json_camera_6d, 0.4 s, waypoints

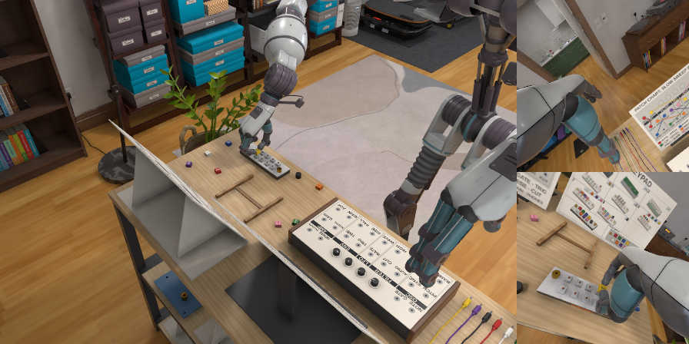R -9 -69 1435, 1 75 66, -81 39 -43, 3, tips 24 40 134, 27 72 136, 9 56 78. L 267 95 574, 1 75 66, 86 -35 38, 119, tips 22 14 152, 30 -130 154, 6 -130 154. Base. Camera 936, -1 -75 -66
{"right": {"position": [-0.009, -0.069, 1.435], "rotation": [0.582, 0.530, -0.617, -0.813, 0.389, -0.433], "gripper": 0.003, "thumb": [0.024, 0.040, 0.134], "index": [0.027, 0.072, 0.136], "middle": [0.009, 0.056, 0.078]}, "left": {"position": [0.267, 0.095, 0.574], "rotation": [-0.515, -0.561, 0.648, 0.857, -0.346, 0.382], "gripper": 0.119, "thumb": [0.022, 0.014, 0.152], "index": [0.030, -0.130, 0.154], "middle": [0.006, -0.130, 0.154]}, "base": [0.000, 0.000, 0.000]}

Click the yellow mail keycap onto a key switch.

{"right": {"position": [-0.009, -0.064, 1.439], "rotation": [0.581, 0.530, -0.618, -0.814, 0.389, -0.432], "gripper": 0.000, "thumb": [0.024, 0.048, 0.130], "index": [0.029, 0.065, 0.132], "middle": [0.009, 0.056, 0.078]}, "left": {"position": [0.267, 0.095, 0.575], "rotation": [-0.515, -0.561, 0.648, 0.857, -0.346, 0.382], "gripper": 0.119, "thumb": [0.022, 0.014, 0.152], "index": [0.030, -0.130, 0.154], "middle": [0.006, -0.130, 0.154]}, "base": [0.000, 0.000, 0.000]}
